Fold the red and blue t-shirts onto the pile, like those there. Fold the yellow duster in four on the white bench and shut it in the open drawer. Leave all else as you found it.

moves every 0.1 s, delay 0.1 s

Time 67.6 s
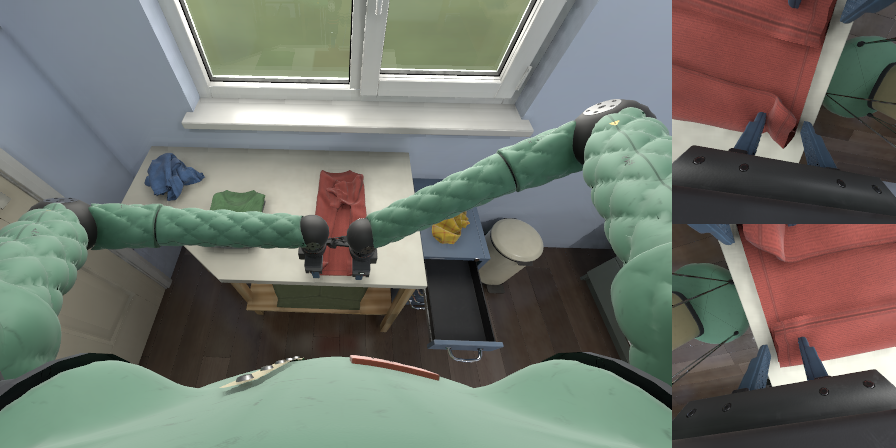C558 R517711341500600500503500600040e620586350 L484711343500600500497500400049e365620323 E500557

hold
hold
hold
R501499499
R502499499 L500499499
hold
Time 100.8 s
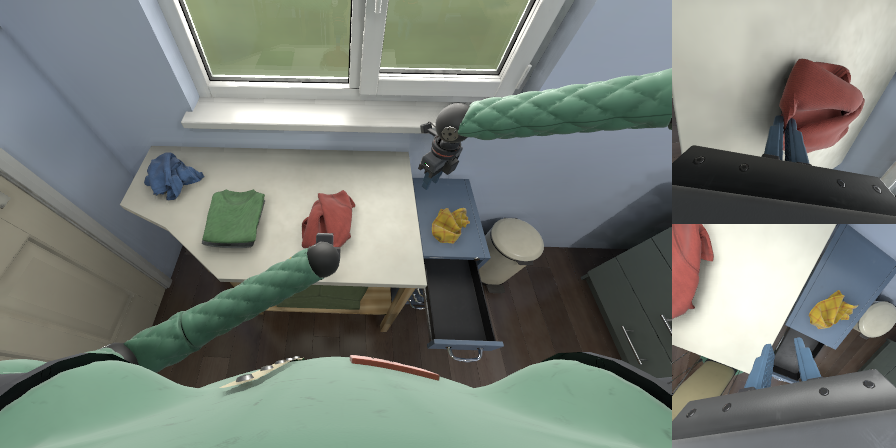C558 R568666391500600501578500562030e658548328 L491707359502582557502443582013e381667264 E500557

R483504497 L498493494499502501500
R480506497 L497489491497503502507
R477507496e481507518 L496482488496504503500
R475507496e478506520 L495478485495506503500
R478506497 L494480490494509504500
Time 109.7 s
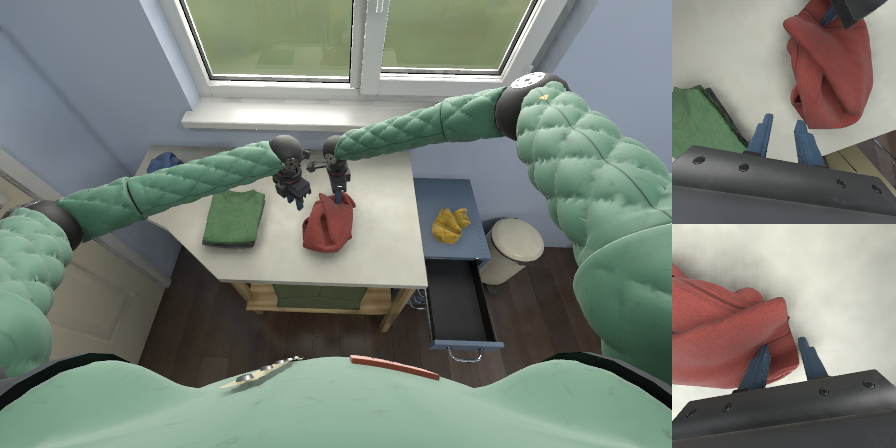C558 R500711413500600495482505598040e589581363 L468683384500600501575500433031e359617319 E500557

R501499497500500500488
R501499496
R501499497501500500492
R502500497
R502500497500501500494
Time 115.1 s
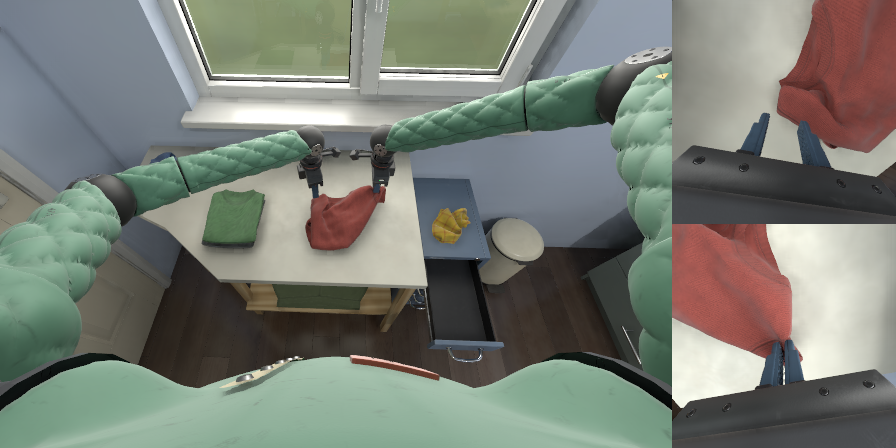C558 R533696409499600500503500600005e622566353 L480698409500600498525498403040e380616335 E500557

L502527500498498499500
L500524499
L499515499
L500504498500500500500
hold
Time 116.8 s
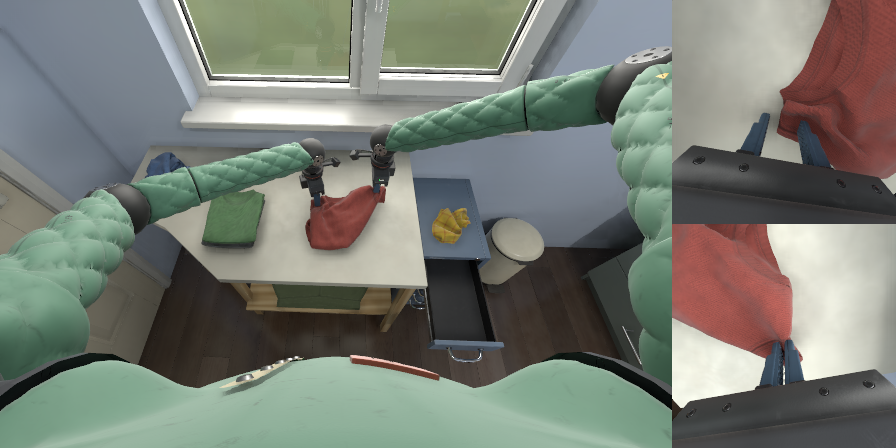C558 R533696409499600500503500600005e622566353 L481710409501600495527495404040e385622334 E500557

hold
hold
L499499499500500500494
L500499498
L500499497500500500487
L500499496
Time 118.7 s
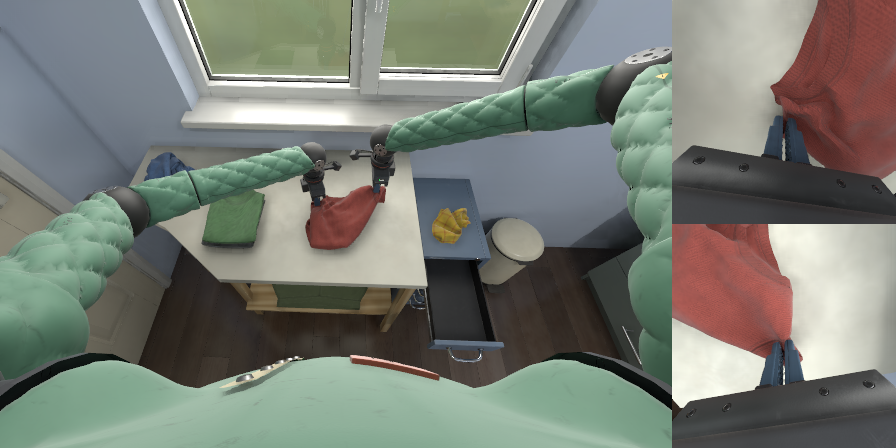C558 R533696409499600500503500600005e622566353 L482711406501600496527496404006e384623333 E500557

R501494495500501499500 L489477496501508500500
R501488493 L484464495503512500495
R501482489 L482455493503514500500
R501475485499500500500e506489498 L482450492502513500500
R502470483e507484498 L485451490501510500500
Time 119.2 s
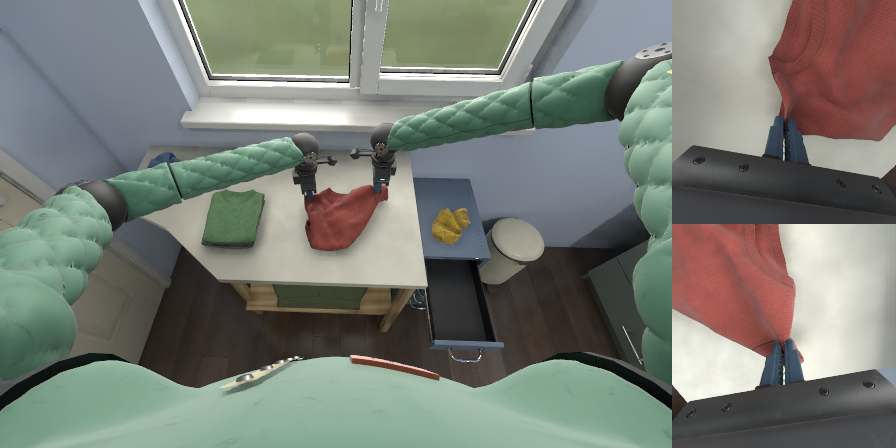C558 R534691406500600500503500600005e624564352 L475697404501600499511499401004e374616332 E500557

R502462481e510482496 L487452489500507500500
R502454480e513477494 L490452489499505500500
R501450484e510476495 L492450491499504501500
R501452489e509479495 L495450492
R500451493e507478495 L497449494500501500500e501490506
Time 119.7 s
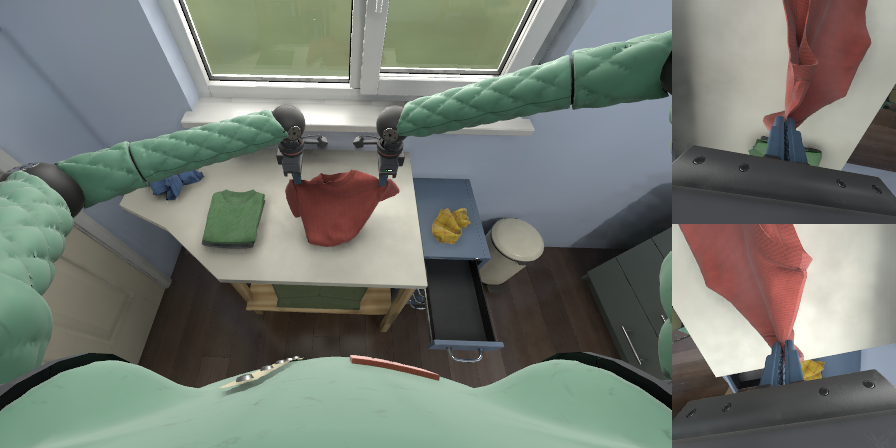C558 R535670397500600500504500600005e633550349 L469670399500600500497500400003e362603331 E500557

R501450494e506477495 L497449495e496480508
R500454495e504480496 L497454496
R499456496e502482497 L498456497
R500464498 L500466497
R500473499 L500474498
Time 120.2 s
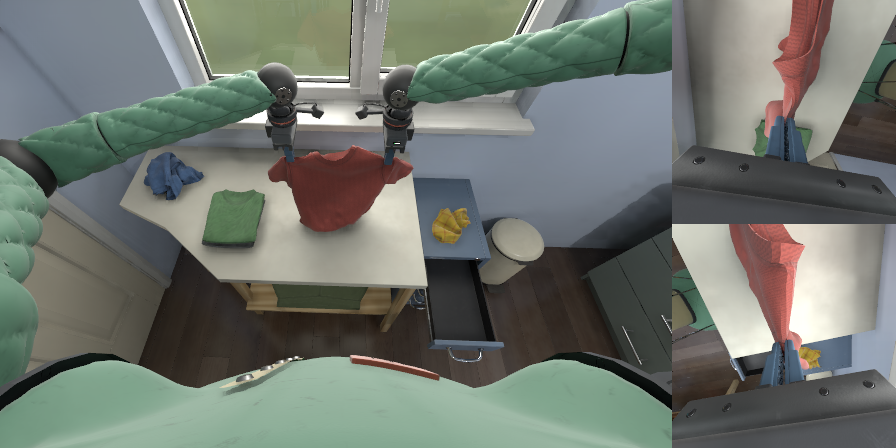C558 R535644394500600500503500600005e639536344 L467644397500600500497500400003e357592334 E500557

R500485499 L500486500
hold
L500499499
hold
hold
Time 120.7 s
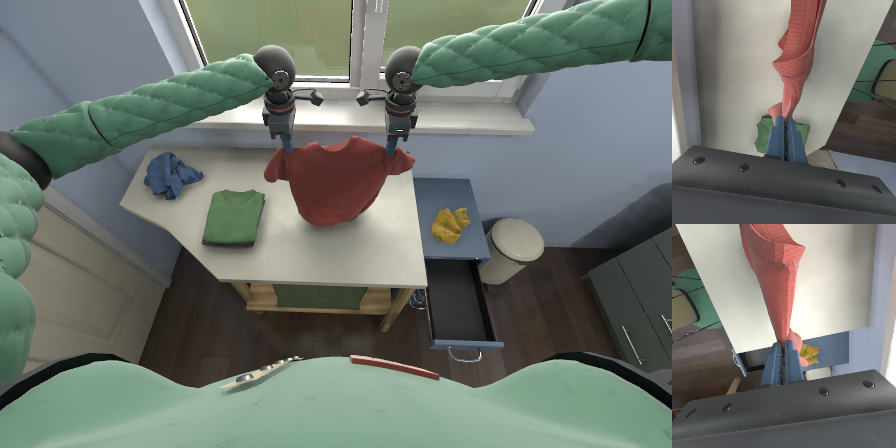C558 R535637395500600499503501600005e640533343 L467638397500600500497500400003e357590335 E500557

hold
R500498498
R500498498 L500498498
hold
hold
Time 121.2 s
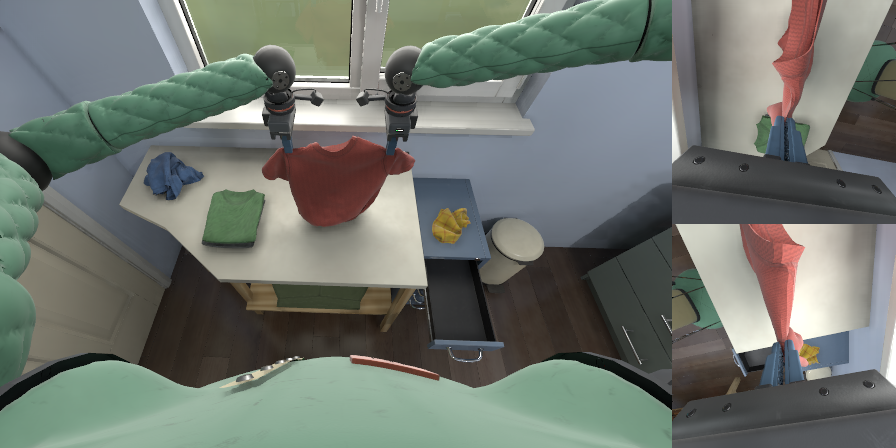C558 R535637394500600499503501600005e640533343 L467638397500600500497500400003e357590334 E500557

hold
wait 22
R500487501501500500500 L499487502
R500474505502500500500 L498473505502500500500
R501463510503500499500e497484500 L498462510503500500500
R501458514504500499500e496481500 L498458515503500500500
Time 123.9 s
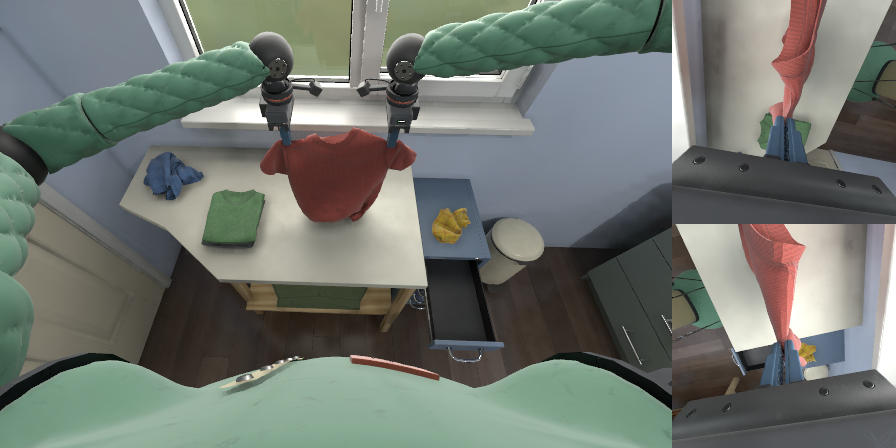C558 R535630396500600501503499600005e641530342 L467630398500600502497502400003e357587335 E500557

R501457520504500500500e496483500 L498457521504500500500
R502463523504500500500e494488502 L499462523504500500500
R502470525504500500500e490491505 L499469525504500501500
R501473528504500500500 L499473529504500501500
R501476533504500499500 L500476533504500500500
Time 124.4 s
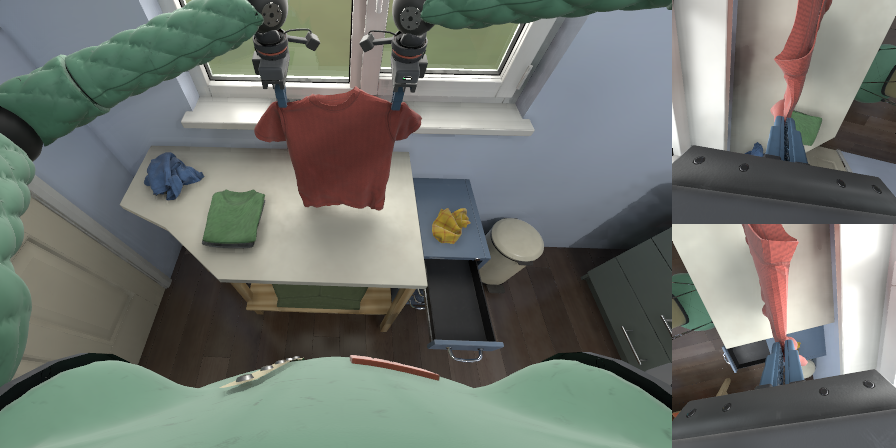C558 R536611409500600509503491600005e640520340 L466611412500600508497508400003e359577341 E500557

R501479536504500499500 L500479536505500500500
R501484537504500500500e484502512 L500484537505500500500
R502487536504500500500e482502513 L500487536504500500500
R502490530504501500500e482503513 L500491530504500500500
R501494522503501500500e485505511 L500495522
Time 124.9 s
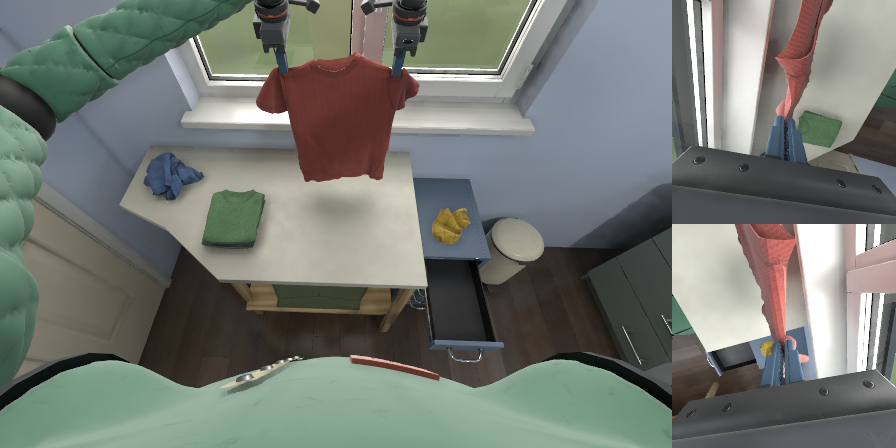C558 R536602429501599515503485599005e634518343 L466602432501599515497515401003e367572346 E500557

R501496511 L500497511
hold
L500498498501500500500
hold
hold
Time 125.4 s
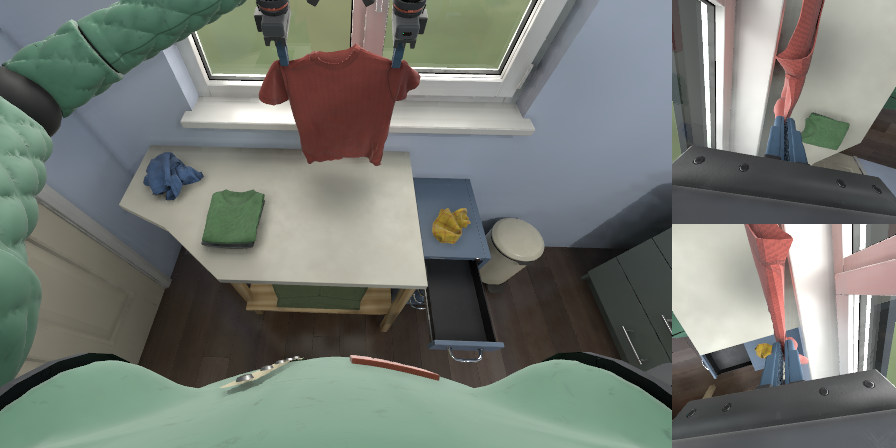C558 R537601433501599517504483598005e632517344 L466601436501599517497517401003e369571348 E500557

hold
hold
hold
hold
hold
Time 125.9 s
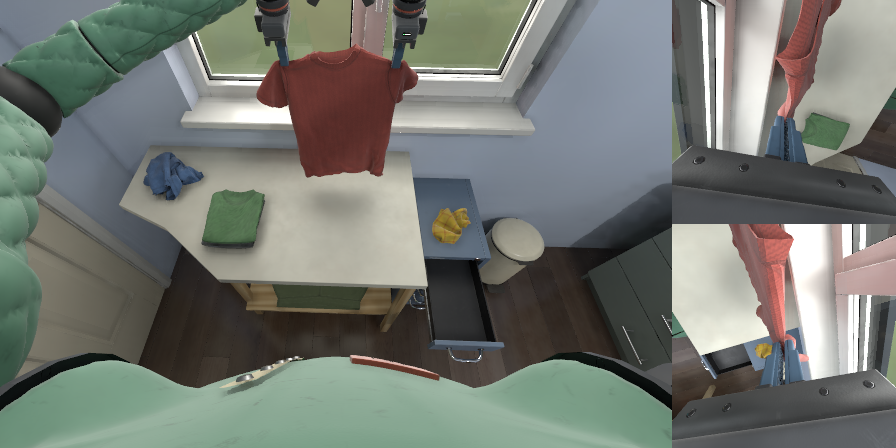C558 R537601434501599517504483598005e632517344 L466601436501599517497517401003e369571348 E500557

hold
hold
hold
hold
hold
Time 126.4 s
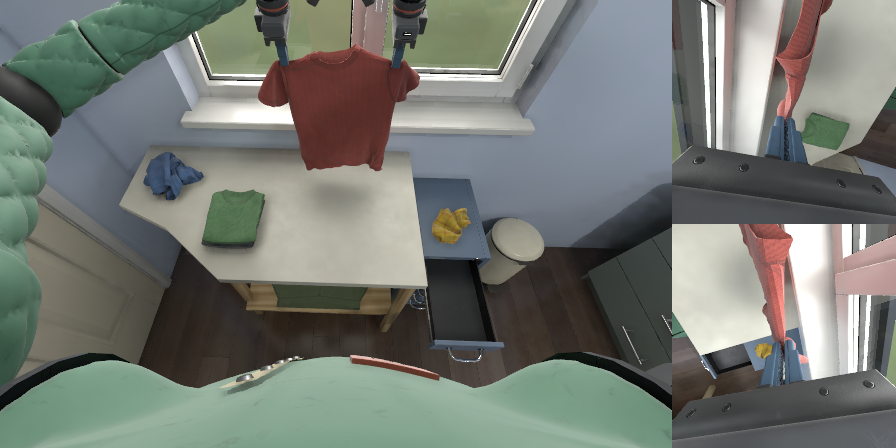C558 R537601434501599517504483598005e632517344 L466601436501599517497517401003e369571348 E500557

hold
hold
hold
hold
hold
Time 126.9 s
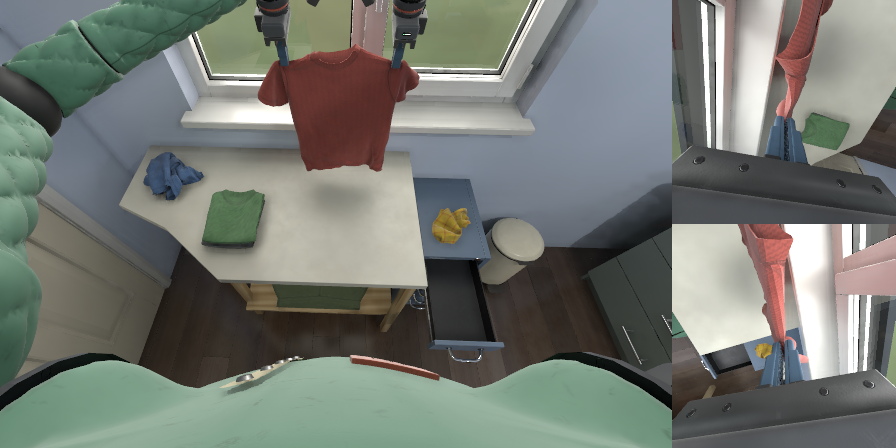C558 R537601434501599517504483598005e632517344 L466601436501599517497517401003e369571348 E500557

hold
hold
hold
hold
hold
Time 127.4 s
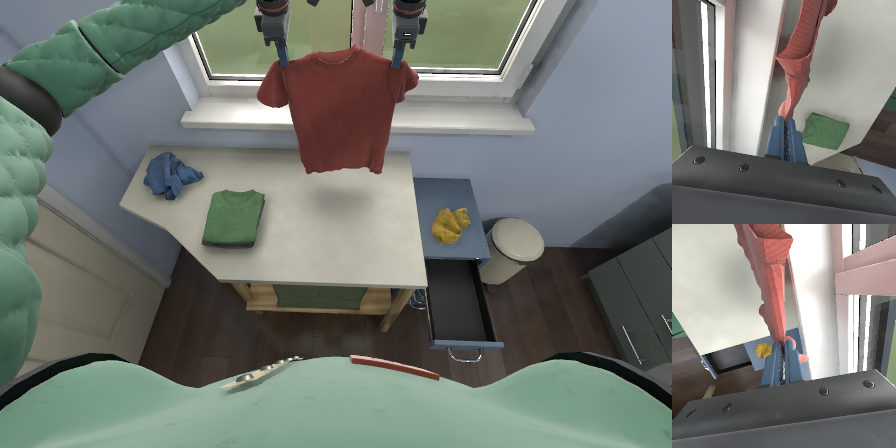C558 R537601434501599517504483598005e632517344 L466601436501599517497517401003e369571348 E500557

hold
hold
hold
hold
hold
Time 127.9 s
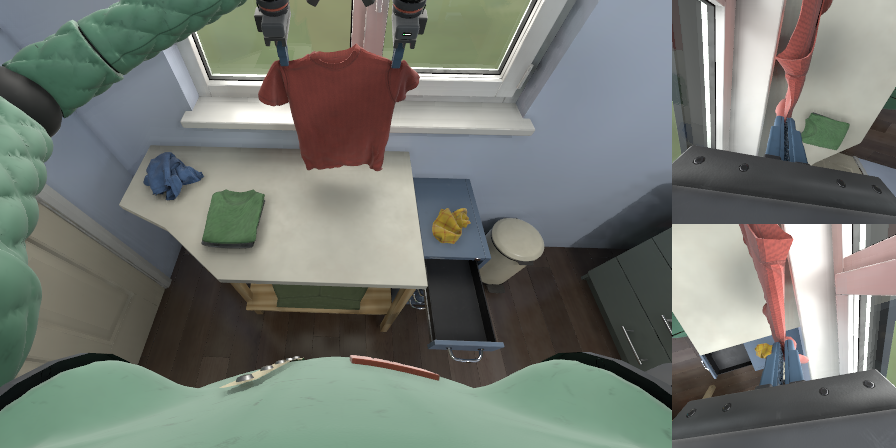C558 R537601434501599517504483598005e632517344 L466601436501599517497517401003e369571348 E500557

hold
hold
hold
hold
hold
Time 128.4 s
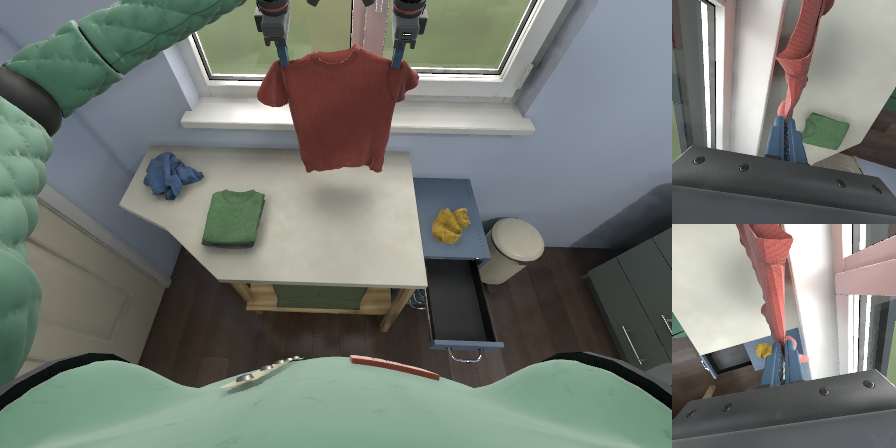C558 R537601434501599517504483598005e632517344 L466601436501599517497517401003e369571348 E500557

hold
hold
hold
hold
hold
hold
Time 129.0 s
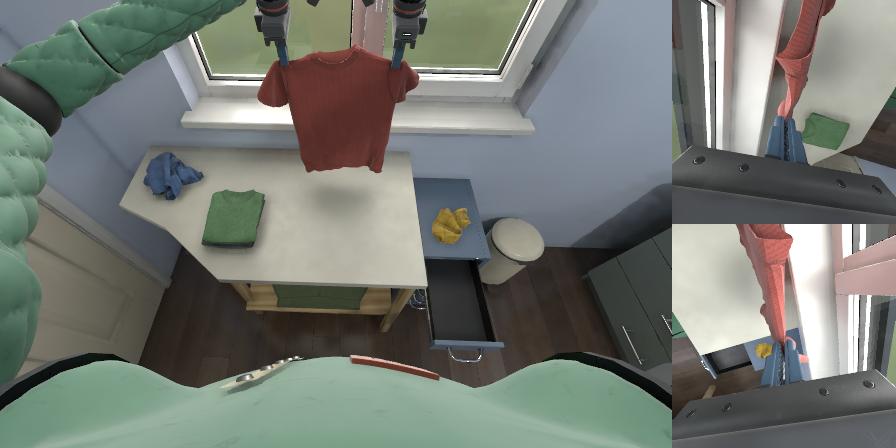C558 R537601434501599517504483598005e632517344 L466601436501599517497517401003e369571348 E500557

hold
hold
hold
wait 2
R500502513 L500501513
R500505528 L501505527e523500513
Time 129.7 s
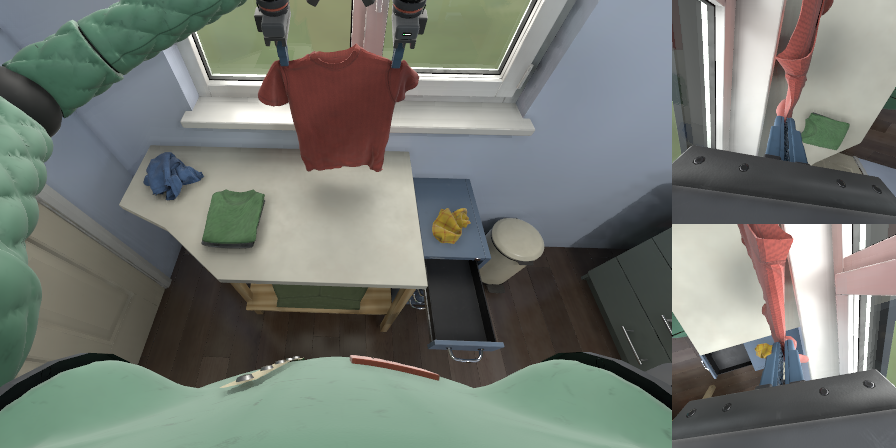C558 R537601434501598517504483598005e632517345 L466601437501599517497517402003e369571348 E500557

R501511535500499499500 L501511534e526500514
R502516533501499499500 L500515532502500500500
R500519517502500500500 L500518517503500500500
R500521498503500500500 L500519498504500500500
R500522479505500500500e502512501 L499521479505500500500
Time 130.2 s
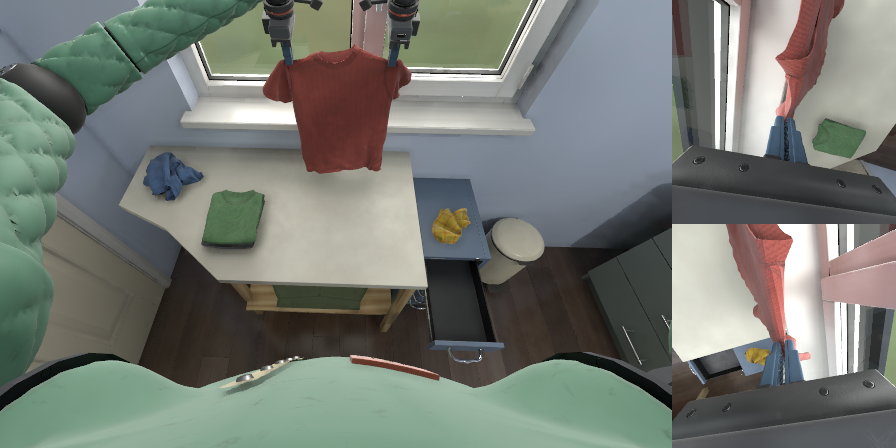C558 R537610448501598518503482598005e625524349 L467611450501598518497518402003e377572351 E500557

R499524467506500500500e508510497 L498525467505500500500
R499526465506500500500e506513499 L497528465505500500500
R499527470505500499500 L499527471505500500500
R500529473505500499500 L499529474505500500500
R499531474506500500500 L499530474505500500500
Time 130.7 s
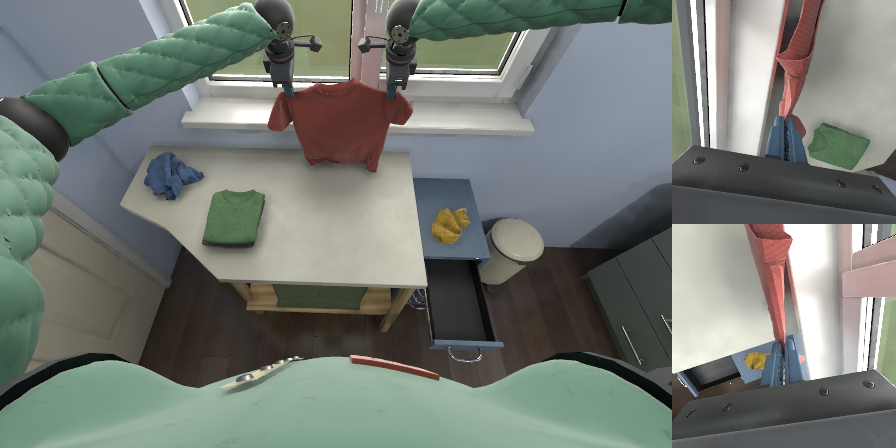C558 R537625434502596529503471596005e632527348 L466625436501596529497529404003e367581345 E500557

R499528473506500500500 L499528473506500500500
R500527471505500500495e503515500 L498527471506500500500e488514486
R500526470506500500500e501514501 L499526470506500499500
R499526470506500500500 L499526471506500500500
R499527471506500499500 L499528471506500500500
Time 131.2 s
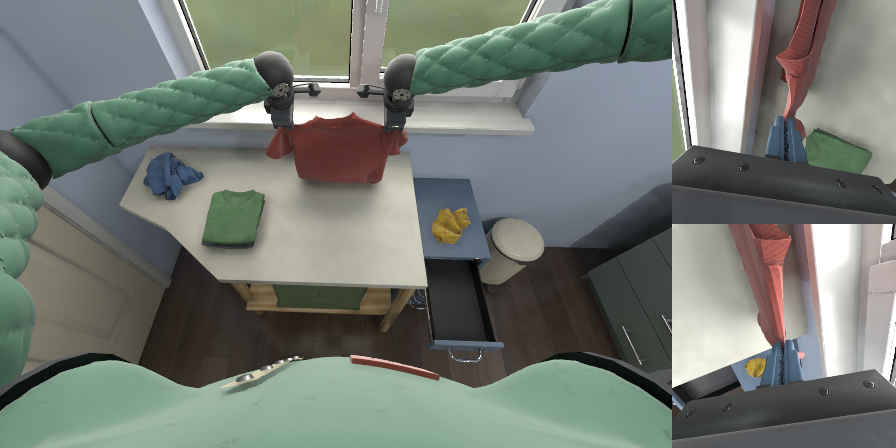C558 R536641419501592539503461592004e637533345 L466641421501592539497539408003e357589334 E500557

R500529472506500499500 L499528472506500500500
R500528473506500500500 L499528473506500500500
R500528472505500500500 L499528473506500500500
R499527471506500500500e499525501 L499527471505500500500e499511492
R499527471506500500500e498525501 L499526471506500500500e495516485
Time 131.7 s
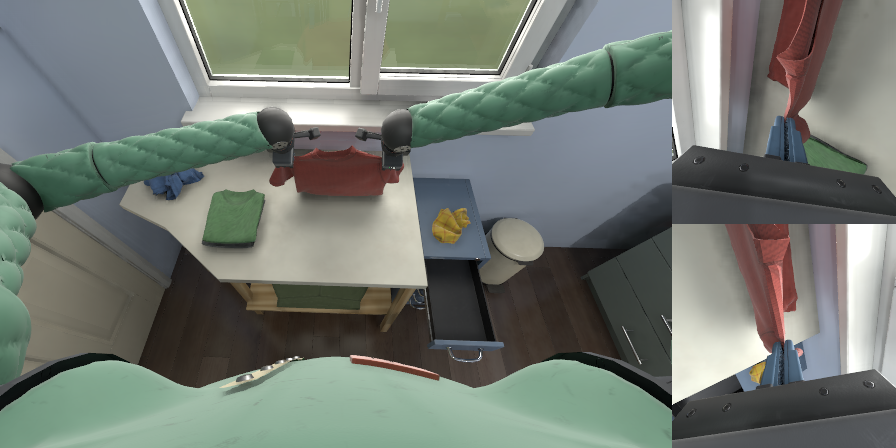C558 R536657404502587549503451587004e640545344 L465657406501587549497549413003e352598325 E500557

R500526471506500499500e498526501 L498526471507501500500
R500527471507500499500e498530500 L498528470507500500500
R499527472508500500500e498532499 L499527472507500500500
R499527472507500500500e496532499 L499527472507500500500
R500527472507500500500e496532498 L499527472507500500500
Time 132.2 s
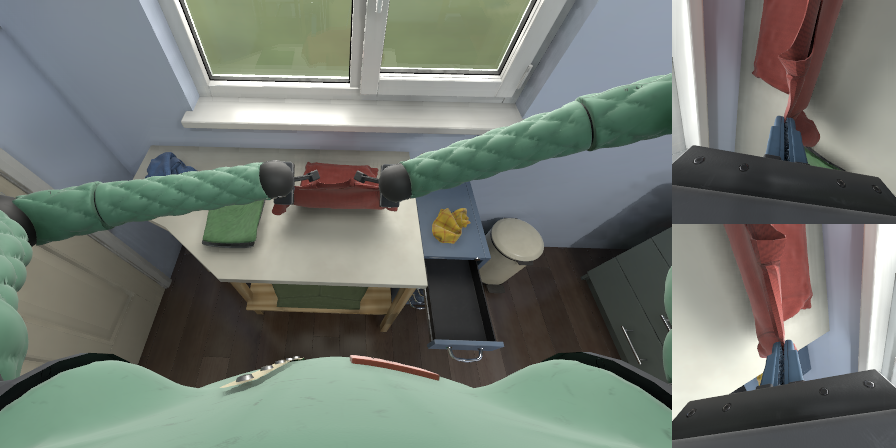C558 R535672389502580560503440580004e641560343 L465672392502580559497559420003e348608316 E500557

R500528471508500500500e496536496 L499528472507500500500
R499527472508500499500e502545489 L499526472508500500500
R499527471507500499500e503548485 L499526471508500500500
R500526471507500500500e499540488 L500526470507500500500
R501525471508500500500e494533492 L500525471507500500500
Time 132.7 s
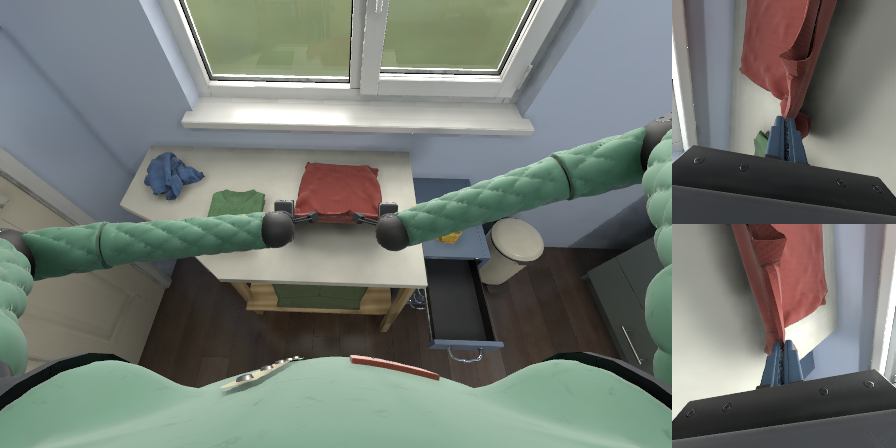C558 R535688374503572569502430572004e641581339 L464688376502572570497570428003e346618305 E500557

R500525471508500500500e495534490 L499525471508500500500
R499524471508500500500e501542480 L498524471508500500500
R499523469508500499500e499542480 L499523469508500500500
R500521469509500499500e494534486 L499521469508500500500
R499518471509500500500e494531485 L499518471509500500500
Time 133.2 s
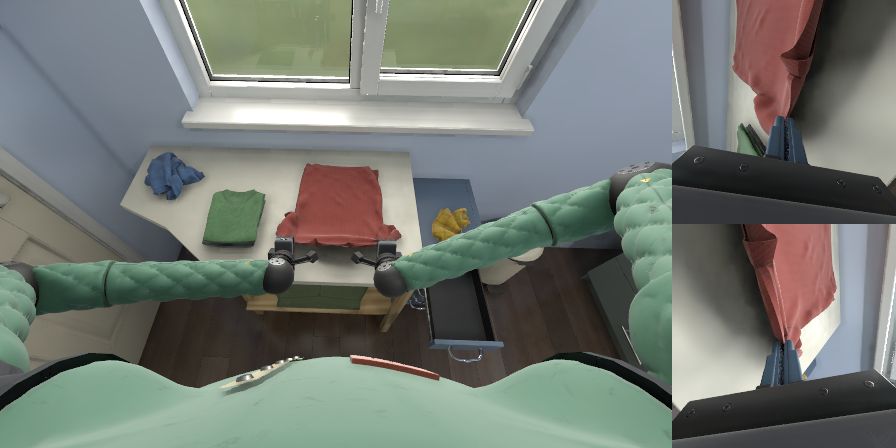C558 R534702358503561579502421561004e640602330 L464701361503561579498579439003e346628293 E500557

R499516472509500500500e499535477 L499516473509500500500
R500512478507500500500e500528480 L499511478507500499500
R501508483506500500500 L500508483505500500500
R501503492 L500504491503500500500
R501501497
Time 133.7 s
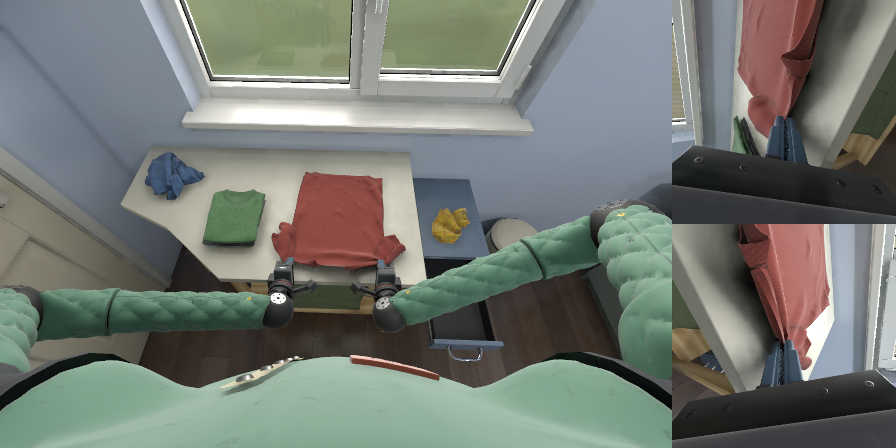C558 R534709347503550587502413550004e638618322 L463709349503550586498586450003e346634285 E500557

hold
hold
hold
hold
hold
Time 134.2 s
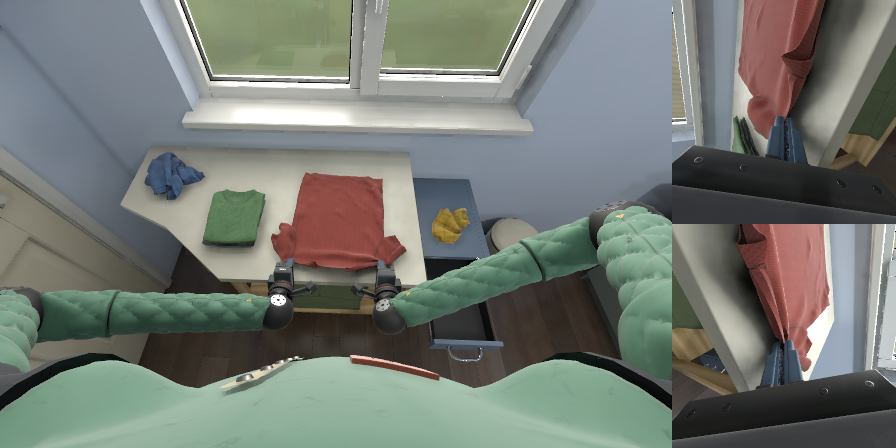C558 R534709347503550587502413550004e638618321 L463709349503550587498587450003e346635284 E500557

R501499500
hold
hold
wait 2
L500498499500499500514
R501498499500500500514 L500497499500499500507
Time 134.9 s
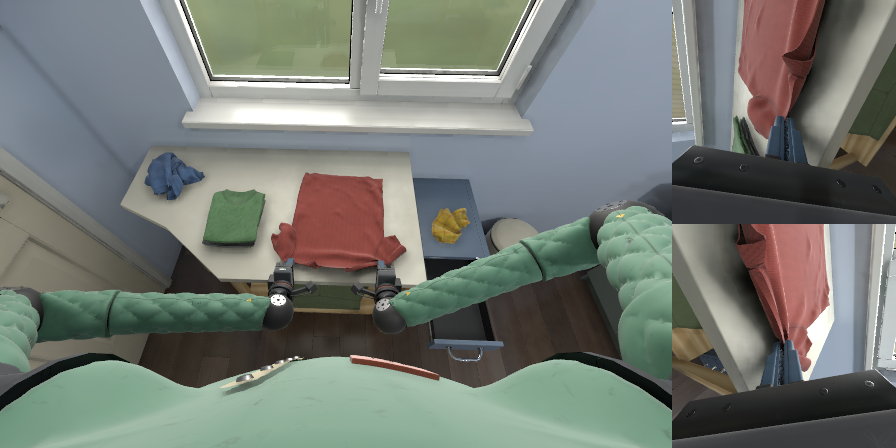C558 R534709347503550587502413550004e638618321 L463709349503550587499587450003e346635284 E500557

R501497499500500500506 L500497499
R500496499500500500511 L500499498
R500498497 L501497498500500500505
R499496497501500500507 L501496498500500500507
R499496493 L500497494
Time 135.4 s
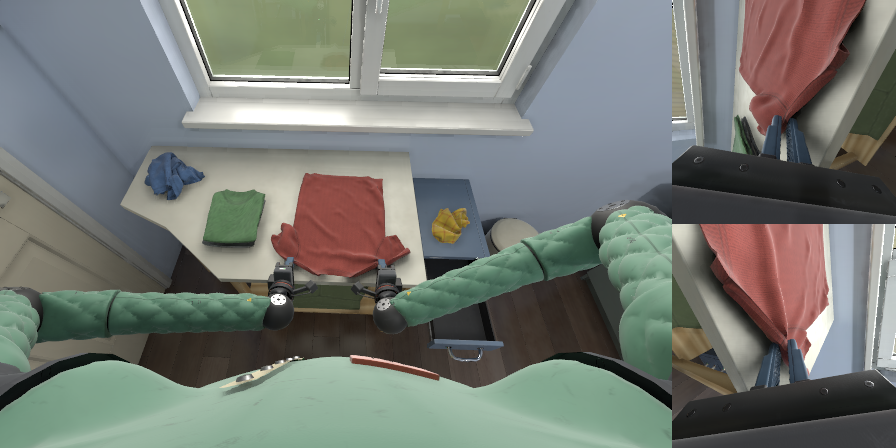C558 R534708346503549587501413549016e639618321 L463708349503550587499587450016e346635284 E500557

R500497488500500500500 L500497488
R500498480 L500497480
R499498474499500500500e507514480 L500497474
R499493477495500500500e512508481 L500493478495500501500
R500487484490500500500e512493494 L500488484489500501500
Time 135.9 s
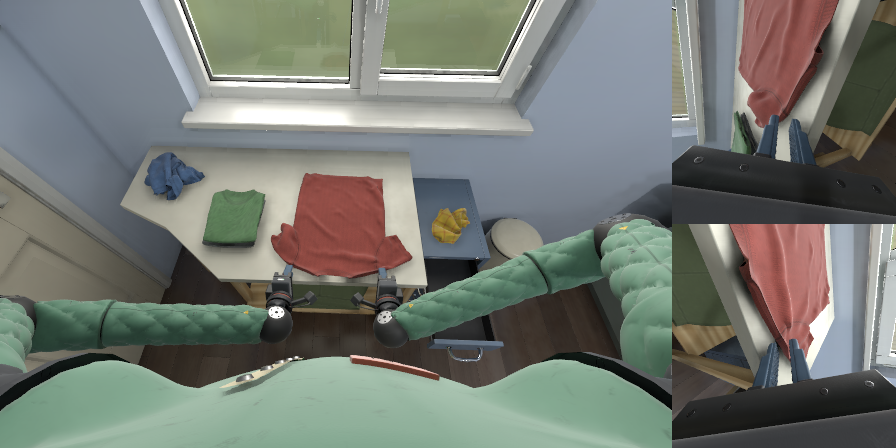C558 R534707337503551586501414551016e641622316 L463707340503551586499586449016e345635280 E500557

R500481491485500501500e513482503 L500481491485500501500
R500477494483501501503e513478506 L500476495484499500503
R501478497485504503500e511482503 L500477498485495498500
R501481499488509505505e508488501 L499482499487491496500
R502484501489511506500e507491500 L498484501489489495500
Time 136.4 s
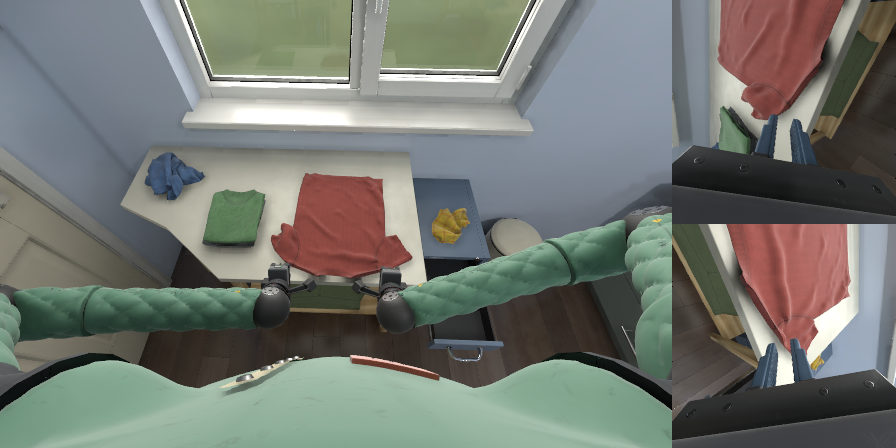C558 R534696334505574567510433573021e648614315 L463696336499574567505567426019e341629284 E500557

R504485503489512507500e508490499 L498484502489488494504
R505485505490513507500 L496486505489487493500
R507486508490514507505 L495486508489487493503
R509487510490514507500 L494487510489487494500
R509488511490513508503 L493487512489487494503e499493510
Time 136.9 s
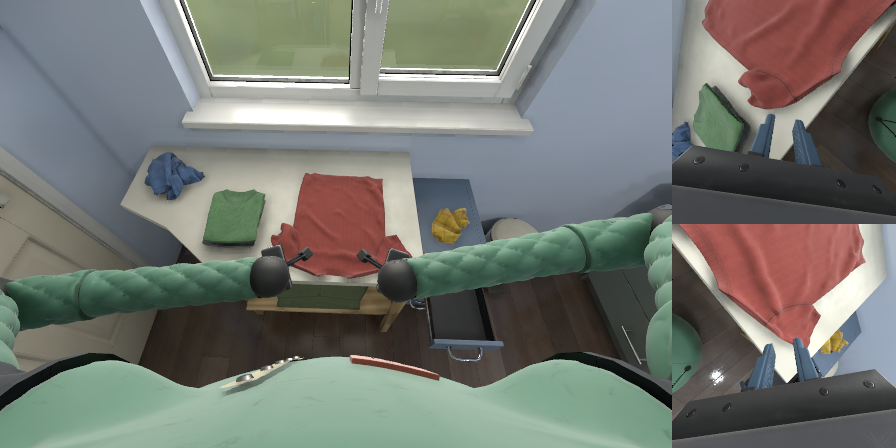C558 R537689337509587549537451579026e654608313 L460688340495587549531548418026e341627287 E500557

R511488514489513508500 L492488515489486494500e498492510
R511489516490512507503 L491489516490487494500e498492508
R513490518490513507500 L490491518490487493500
R513493519490513507500 L489493520490487494505
R513494520491512506500 L490493521490488494500
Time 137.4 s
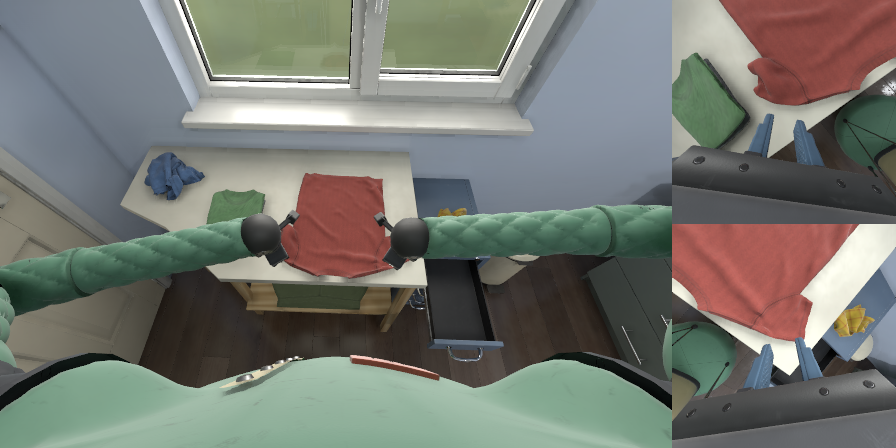C558 R543684346506595531559472575032e659602310 L456684348496595532554529421034e339624289 E500557

R513496520492510506503e507487499 L491494521491490494500
R511497517493508505500 L492497518493492496500
R509498513495506504500 L493499513495494497500
R504498506497503502500 L496499506497496498500
hold
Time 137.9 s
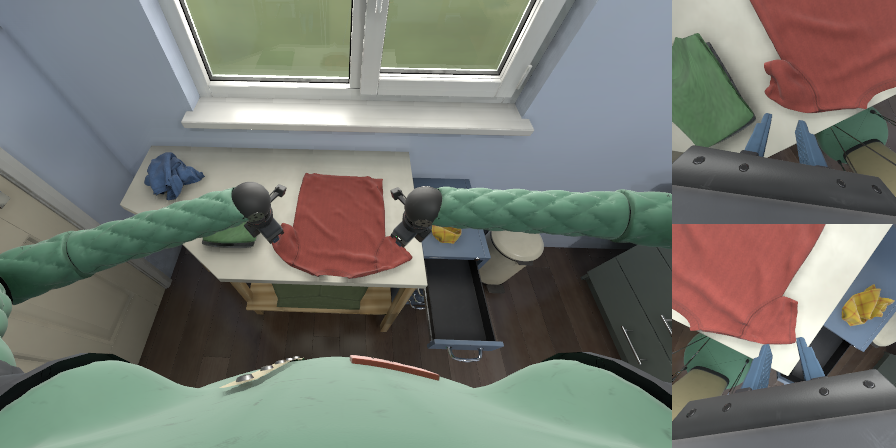C558 R549683355501598518573487567035e664596308 L451683358500598518568513428034e339621291 E500557

L500498499
hold
hold
hold
L500500499
R499500499 L500500500
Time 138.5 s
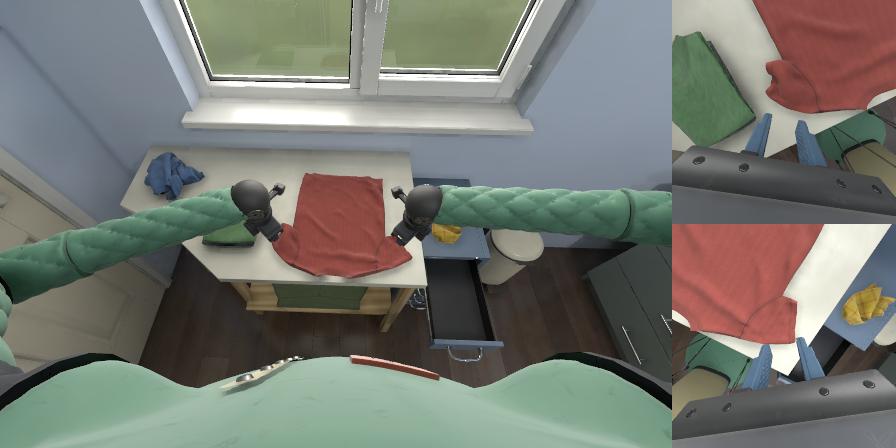C558 R549683355501599517573488567035e664595308 L451683358500599517569512429034e339621291 E500557

hold
hold
hold
R492498508500503500500 L500500499500499500500
R482498518500505501500 L499501501500498500503
R473498527499507501500 L498502503499496500500
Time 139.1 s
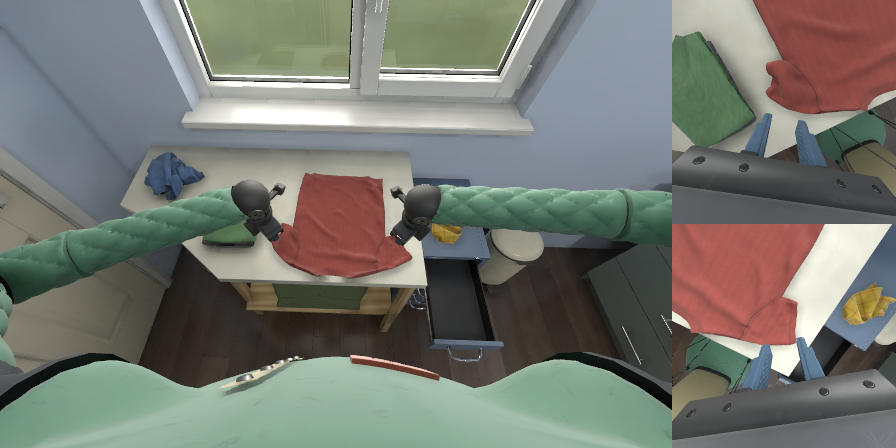C558 R547683357501599517574488566035e662596310 L451683359500599517569512429034e339621292 E500557

R468498534498508501500 L498503504498495499500
R465498536498509501500e463510535 L498504504498495499500
R466497535499509501500 L498503504498495499500
R466497535499509501500 L498503503499495499500
R468498533499509502500 L498504503499495500500
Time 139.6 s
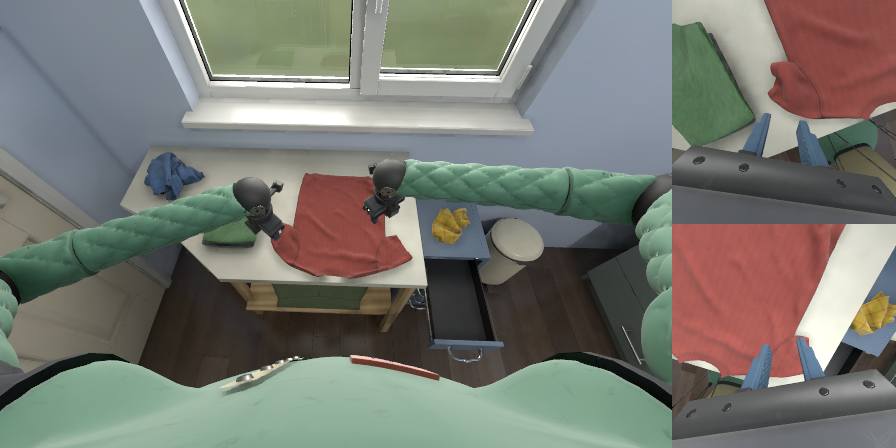C558 R530683374501599514584491554035e646602325 L451685361500599514575509435037e341623291 E500557

R468498533499509502500 L499504504498495500500
R469498534499509501500 L500503505498495499503
R469498534499509501500e460506524 L499504505499495499500
R469498533499509502500e460504523 L499505505499494500500
R469498533499509502500 L499505505498494500500
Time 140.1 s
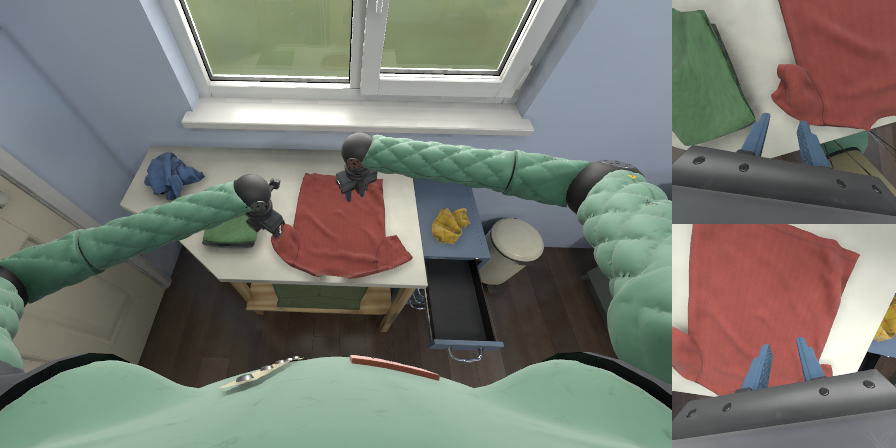C558 R512683394501599510592495539035e626607338 L450688364500599511582506442040e342625291 E500557

R470499533499510501500 L500505505498494499500
R471503532499511501500 L500505505498494499500
R471507532498512501500 L499505506498493500500
R471512532498512501500 L499506506498493500500
R471516532499512501500e448507513 L500507506498493500500
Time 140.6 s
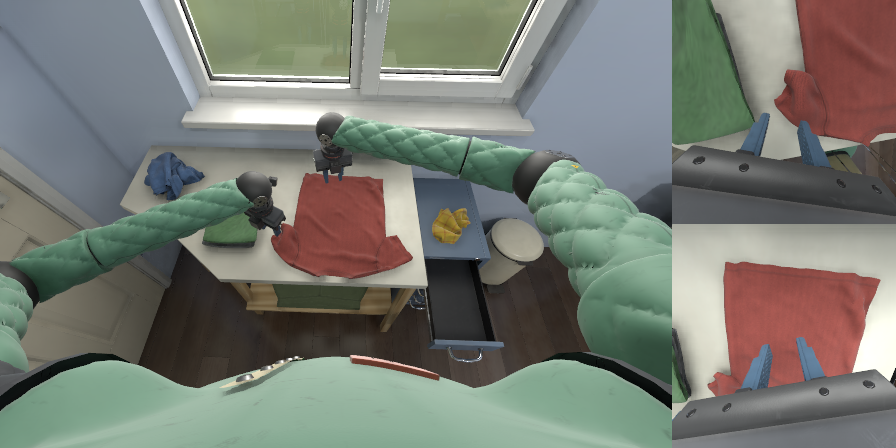C558 R495684413501600506598498520035e604611347 L449692367500600507588503453040e345627292 E500557

R472520531499512501500e446506511 L500507506498493500500
R473522531499512501500 L500507506498493500500
R475522528499511501500 L499506506498493500500
R479520524499510501500 L499505505498494500500
R483517520499508500500 L500504504498495500500
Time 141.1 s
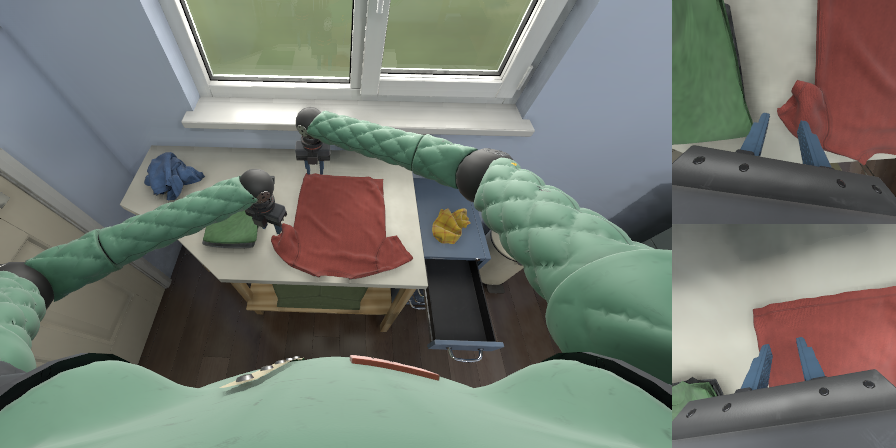C558 R478698432500600501600500495035e572615352 L448697371500600502594501466040e350630293 E500557

R489512514500506500500 L501504503499496500500
R495505507
hold
hold
hold
